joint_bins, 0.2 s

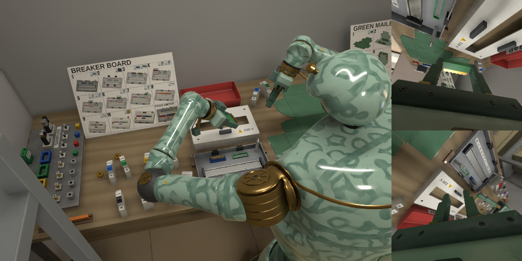R joints 74 40 -54 116 -122 107 -6, 442 -93 998, -2 48 -88, -67 65 37, 28. L joints 69 40 -60 105 118 -79 -15, 479 51 951, -3 -71 -70, 100 -4 0, 55. Torso joints 281. Base. Camera -158 508 1761, 60 -30 -74, -49 -87 -5

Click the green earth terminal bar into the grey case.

113 101 142 111 117 120 201 65 124 129 129 133 120 137 132 101 128 128 128 128
